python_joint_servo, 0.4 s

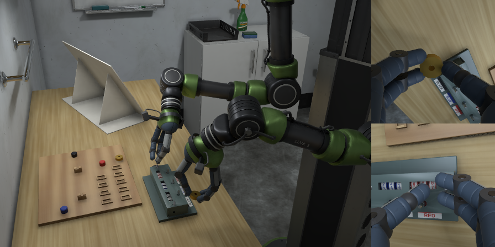R joints 42 -16 115 57 -96 70, 406 -327 86, 42 6 -91, -33 -92 -21, 6, tips 0 -12 146, 12 11 147, -12 11 146. L joints -34 3 108 15 -65 156, 475 -77 139, 14 -8 -99, 55 -82 14, 16, tips 0 17 145, 12 -16 147, -12 -16 146. Torso joints 669. Base. Camera 963 460 710, -57 -67 -47, -77 64 1
right.servo_j([0.725, -0.279, 1.999, 0.986, -1.677, 1.222])
right.gripper.move(0.006)
right.move_thumb(0.000, -0.012, 0.146)
right.move_index(0.012, 0.011, 0.147)
right.move_middle(-0.012, 0.011, 0.146)
left.servo_j([-0.599, 0.060, 1.886, 0.254, -1.138, 2.730])
left.gripper.move(0.016)
left.move_thumb(0.000, 0.017, 0.145)
left.move_index(0.012, -0.016, 0.147)
left.move_middle(-0.012, -0.016, 0.146)
torso.move(0.669)
base.move(0.000, 0.000, 0.000)

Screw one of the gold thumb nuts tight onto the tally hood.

right.servo_j([0.725, -0.279, 1.999, 0.987, -1.678, 1.221])
right.gripper.move(0.005)
left.servo_j([-0.744, 0.255, 1.575, 0.278, -1.143, 2.704])
left.gripper.move(0.001)
left.move_thumb(0.000, 0.009, 0.143)
left.move_index(0.012, -0.009, 0.145)
left.move_middle(-0.012, -0.009, 0.143)
